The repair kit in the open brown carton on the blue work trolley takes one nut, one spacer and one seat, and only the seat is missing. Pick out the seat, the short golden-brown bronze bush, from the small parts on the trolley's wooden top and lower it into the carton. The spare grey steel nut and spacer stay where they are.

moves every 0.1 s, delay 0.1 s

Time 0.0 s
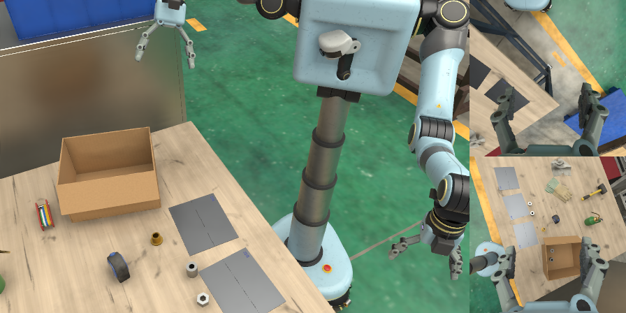C543 R463621465488583446405475482104e458584574 L609690373500600499596500472104e630660445

hold
R501499500
R502499498499499499500
R504500495497498497500
R507499491495497495500 L500499501
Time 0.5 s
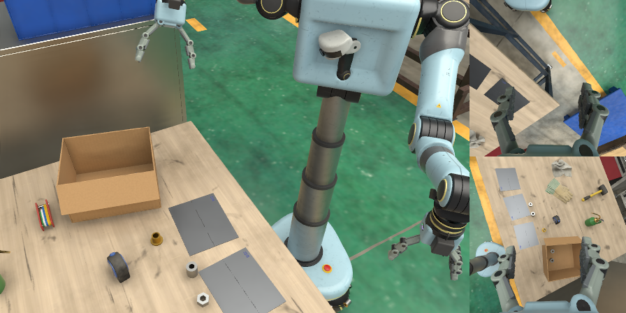C543 R463621465490583445405476481104e458583574 L609690372500600499596500472104e630660445

R510498488493496494500
R514497485491495492500
R517495481488495489500
R518492478486494488500
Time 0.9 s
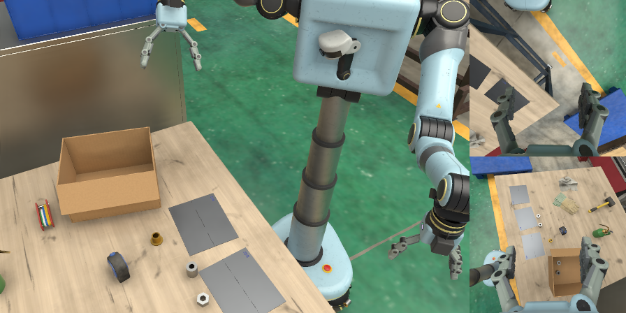C543 R469620458505575434404485477104e455593573 L609690373500600499596500472104e630660445

R519489476484493487500
R521485475482493485500
R521479475480494483500e492535489
R519474475479495481500e495534489
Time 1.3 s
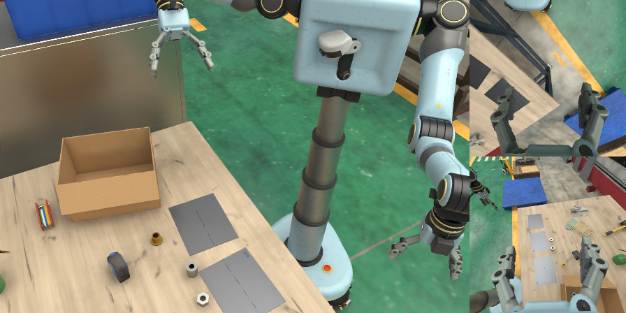C543 R478613447527552419405499468104e451607569 L609690373500600499596500472104e630660445

R516470475477495480500e496543486
R512465477474496478500e498547481
R506462479474498476500e501550480
R499461482474501475500e505551478
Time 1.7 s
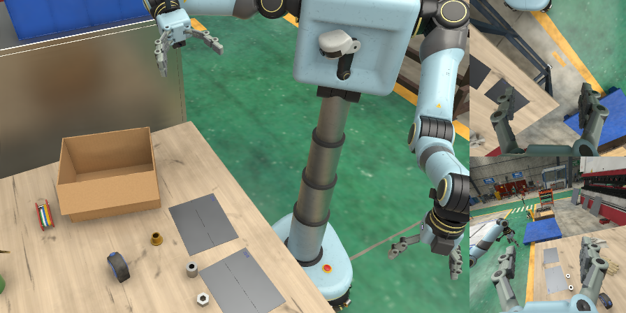C543 R483601438541515410409514461104e450621564 L609690373500600499596500472104e630660445

R492460486473503473500
R484463489474505471500
R475468492475507469500
R468474495476510468500
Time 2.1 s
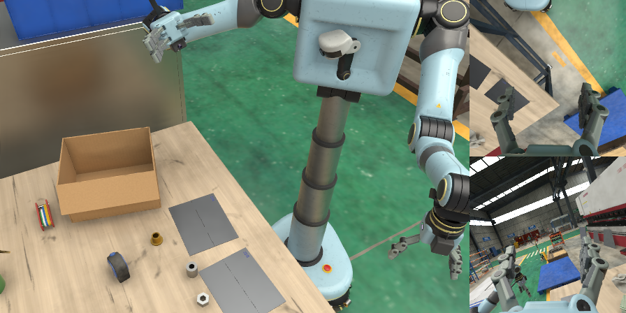C543 R478584432533464413417534455104e454643553 L609690373500600499596500472104e630660445

R461480499476514467500
R458484507476517467500
R458490515478519468500
R459497524479520469500
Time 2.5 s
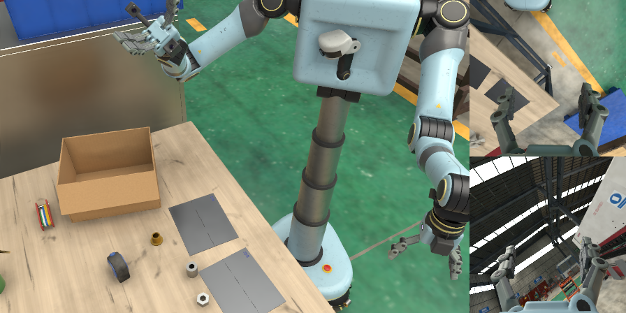C543 R459575434483428433432557455104e468666536 L609690372500600499596500472104e630660445

R460506530480522470500
R462517533483526471500
R464528535488530471500
R469539535494533472500
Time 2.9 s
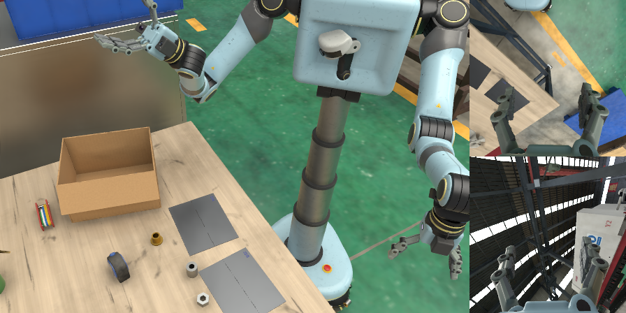C543 R442582448433434467445575462104e482677524 L609690373500600499596500472104e630660445

R476547535500535472500
R485554534505534471500
R496562530510532469500
R506572520517528465500
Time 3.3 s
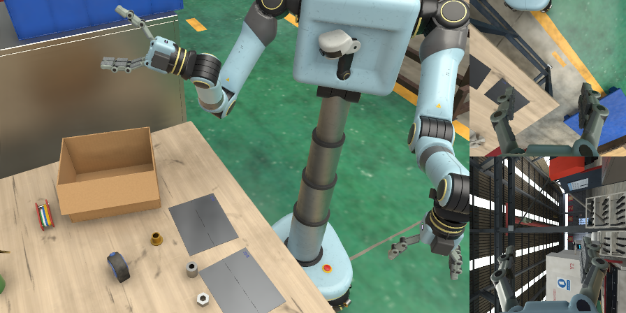C543 R435606461405471504470595491104e497682513 L609690373500600499596500472104e630660445

R512580501527518463500
R513583481536504464500
R512581469540493468500
R511578465539485473500
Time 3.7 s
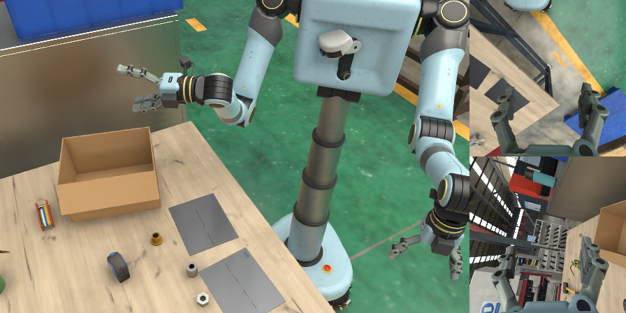C543 R440641455402515512519589542104e511685507 L609690373500600499596500472104e630660445

R513575466536480476500
R517571471533479478500
R520567476530478479500
R522562480526479481500
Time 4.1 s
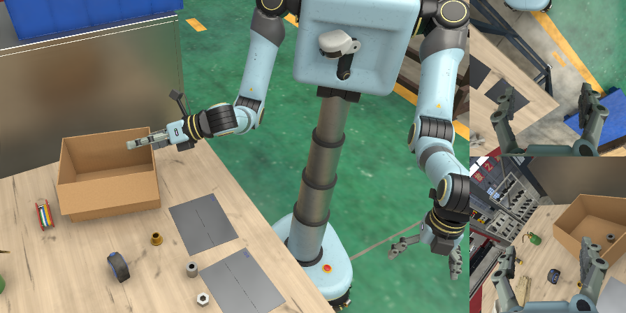C543 R447673441410544499522547585104e517688509 L609690373500600499596500472104e630660445

R523556484522480484500
R523551488520481485500
R522544492517483487500
R520537494513485489500
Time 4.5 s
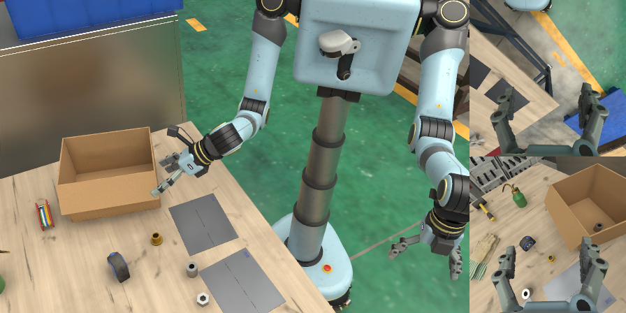C543 R455693435422562493505517598104e521689510 L609690373500600499596500472104e630660445

R518530496511487490500
R515524498509490492500
R511517499506493495500
R507510499503495497500
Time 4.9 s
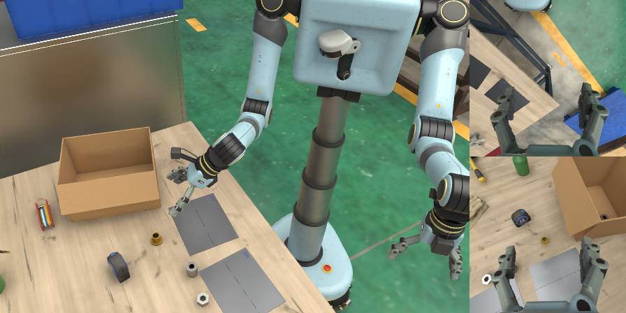C543 R463706433432572491489502599104e523691511 L609690373500600499596500472104e630660445

R503504500501497498500
hold
hold
hold
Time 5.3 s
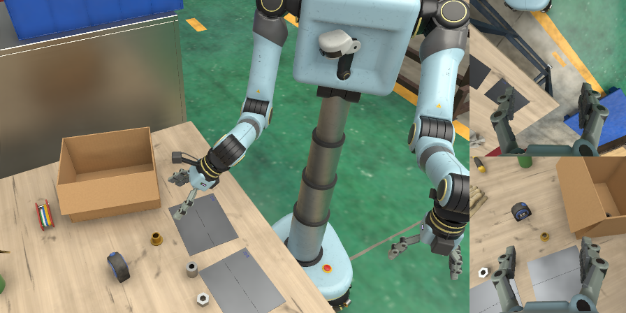C543 R464708433433574490485500599104e523691512 L609690373500600499596500472104e630660445

R495510499500501500460
R489521497500500500460
R483530495500500500460
R480535494500500500460
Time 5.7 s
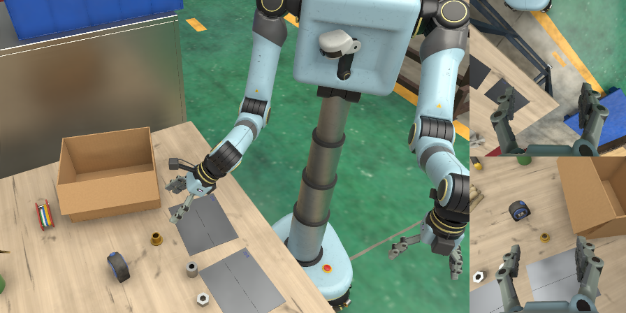C543 R461714432433574490485500599086e522691512 L609690373500600499596500472104e630660445

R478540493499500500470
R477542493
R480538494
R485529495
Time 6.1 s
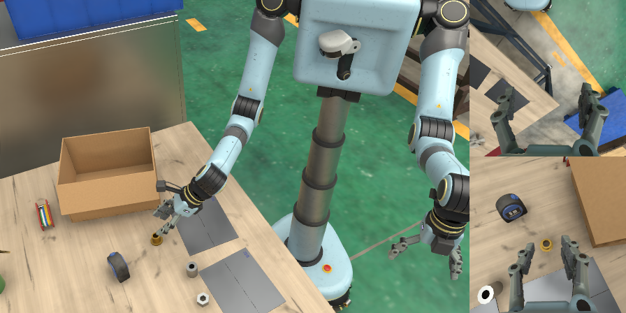C543 R451732428434574491486500599050e515689511 L609690373500600499596500472104e630660445

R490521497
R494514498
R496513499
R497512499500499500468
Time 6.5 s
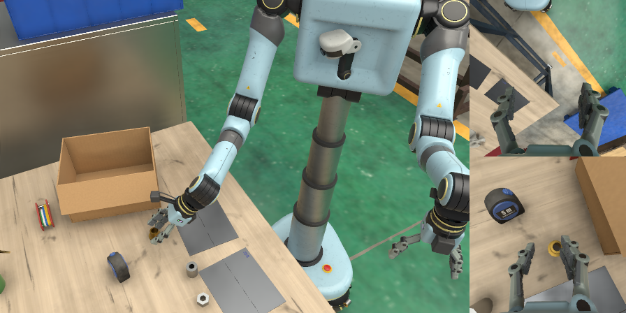C543 R447739427433574491486500599048e512686507 L609690373500600499596500472104e630660445

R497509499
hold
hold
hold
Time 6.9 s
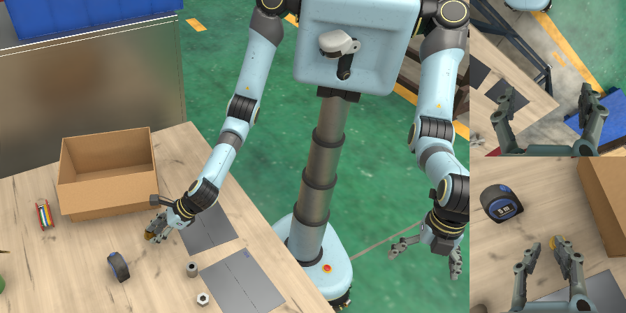C543 R446742427433574491486499599018e512685506 L609690373500600499596500472104e630660445

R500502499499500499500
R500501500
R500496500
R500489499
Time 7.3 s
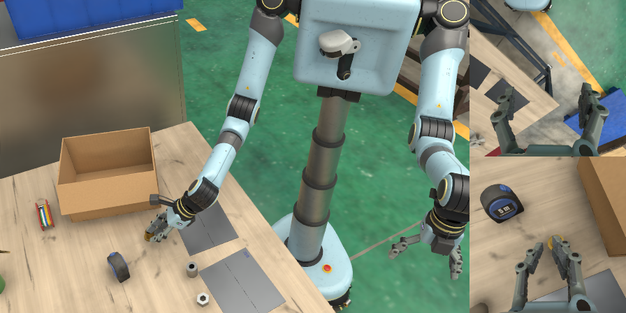C543 R446741427433574491486500599018e512685507 L609690373500600499596500472104e630660445

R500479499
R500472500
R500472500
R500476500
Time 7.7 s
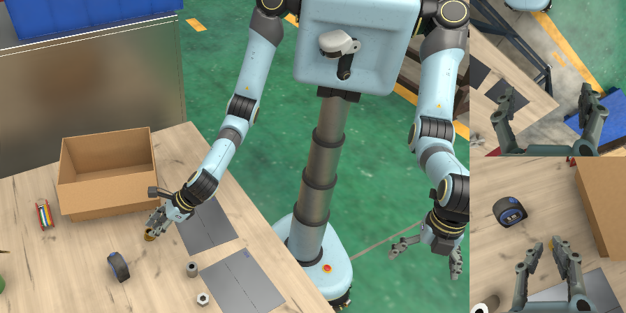C543 R446731427433574490486500599019e512686508 L609690373500600499596500472104e630660445

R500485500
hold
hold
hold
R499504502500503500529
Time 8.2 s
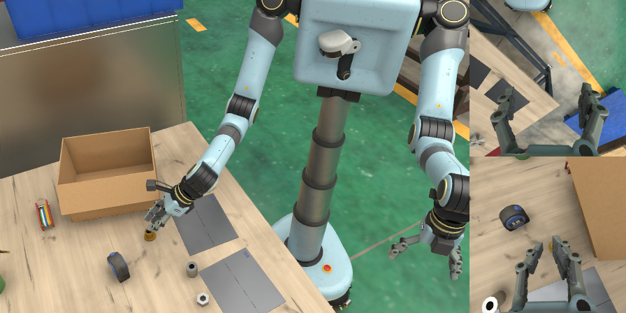C543 R446727427433574490486500599019e511686508 L609690373500600499596500472104e630660445

R497510504500506500500
R496515505500511500500
R495518506500515500500
R494519507500514501500
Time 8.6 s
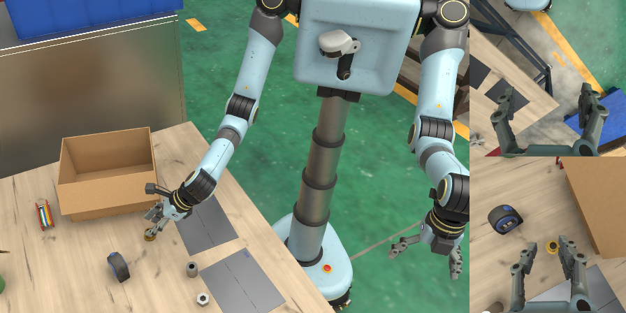C543 R444734429433574501501500600048e511683503 L609690373500600499596500472104e630660445

R493517507500511501500
R494514506
R494510505
R496507504
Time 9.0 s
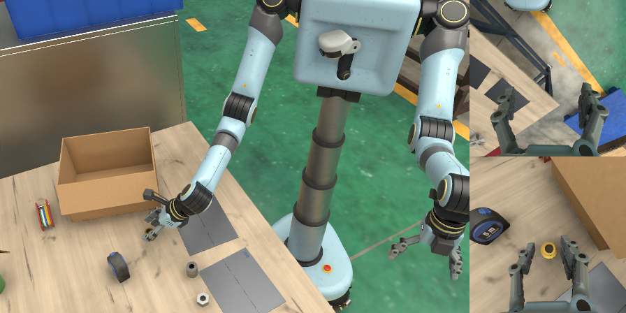C543 R442740431433574508511500599048e509679499 L609690372500600499596500472104e630660445

R498504502
R499502501
hold
hold
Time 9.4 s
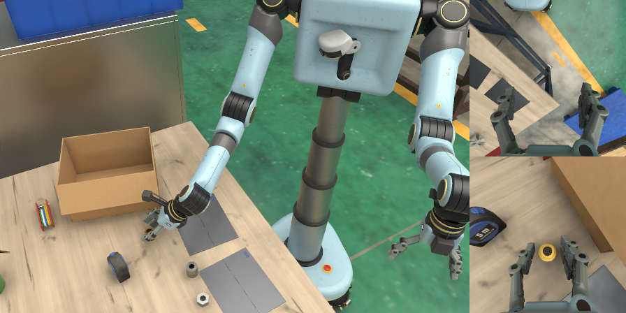C543 R441742431433574507511500599048e508679499 L609690373500600499596500472104e630660445

R500499500500500500471
hold
hold
hold
R501500501
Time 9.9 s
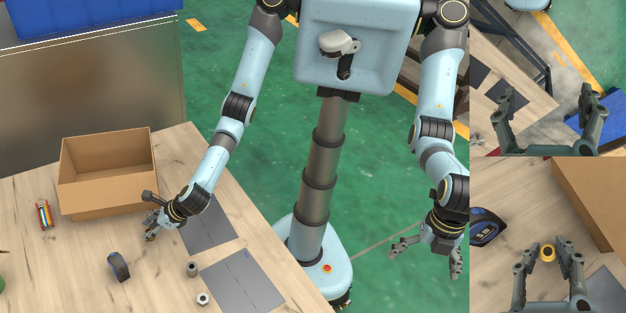C543 R440741431433574507511500599026e508679499 L609690373500600499596500472104e630660445

hold
R501499500500500500493
R501494499
R501487497500500500504
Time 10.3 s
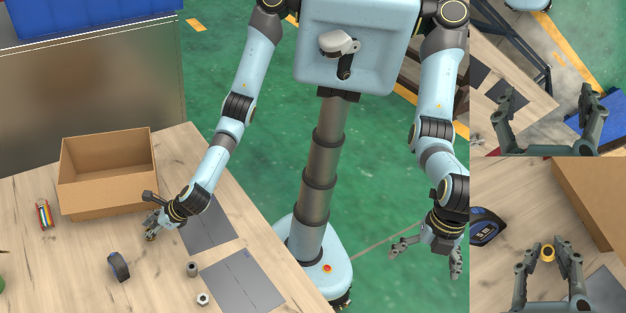C543 R441741431433574508511500599025e508679499 L609690373500600499596500472104e630660445

R501479495
R501473492
R502472492
R502475493
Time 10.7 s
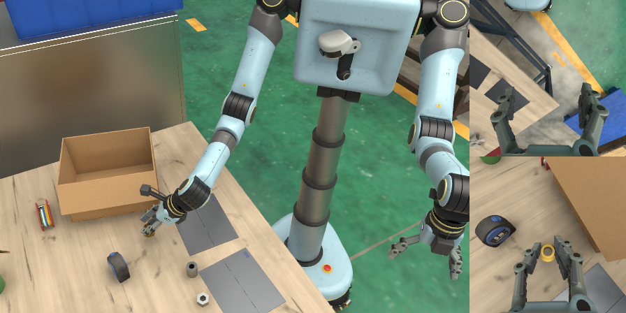C543 R441730428433574507511500599025e509678499 L609690373500600500596500472104e630660445

R501485496500501500500
hold
hold
hold
R498489502
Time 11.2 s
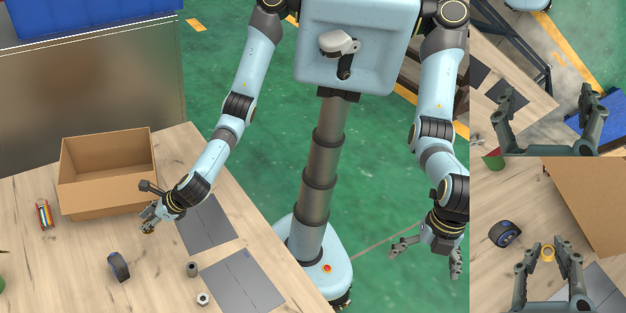C543 R441727427433574508512500599025e508678498 L609690373500600499596500472104e630660445

R496477504
R494466506
R491459508500500500500
R486454512
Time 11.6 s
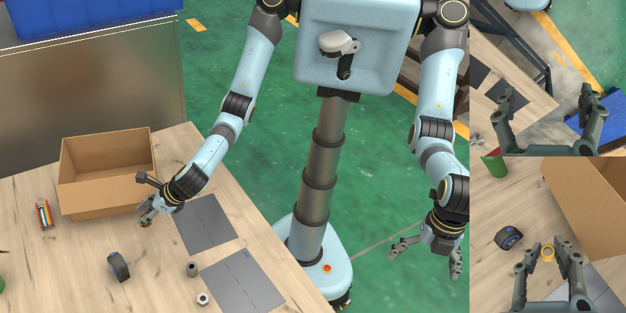C543 R440715429433574507511500599025e506679500 L609690373500600500596500472104e630660445

R482452515
R476456521501499500500
R470462525501497499500
R465472530500493498500
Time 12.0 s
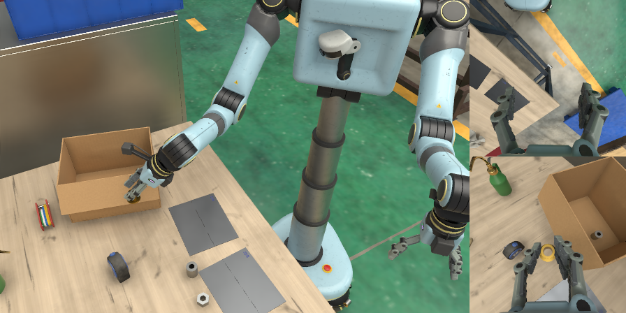C543 R433698435433574507510500599025e499678504 L609690372500600500596500472104e630660445

R461481534500490498500
R459490536501488497500
R458496536501487496500
R459500535501486496500
